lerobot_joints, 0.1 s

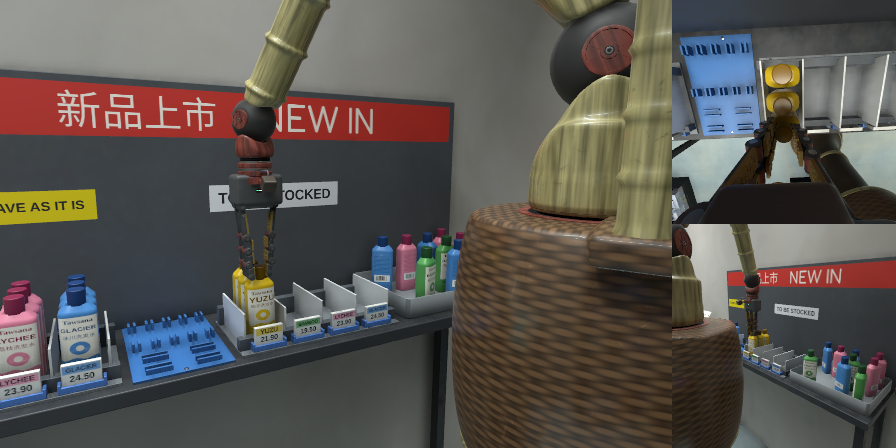R joints -7 23 38 87 0 32 32, 587 69 148, -1 0 -100, -42 -91 0, 25. Torso joints 417. Base. Camera -35 662 368, 58 -80 -16, -81 -59 0
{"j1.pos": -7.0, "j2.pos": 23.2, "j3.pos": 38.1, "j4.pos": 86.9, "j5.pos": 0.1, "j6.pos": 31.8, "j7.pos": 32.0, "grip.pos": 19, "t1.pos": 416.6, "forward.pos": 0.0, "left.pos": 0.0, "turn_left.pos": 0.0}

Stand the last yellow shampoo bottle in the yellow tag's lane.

{"j1.pos": -7.0, "j2.pos": 23.3, "j3.pos": 38.2, "j4.pos": 86.9, "j5.pos": -0.1, "j6.pos": 31.6, "j7.pos": 32.2, "grip.pos": 29, "t1.pos": 416.5, "forward.pos": -0.1, "left.pos": -0.2, "turn_left.pos": 0.0}
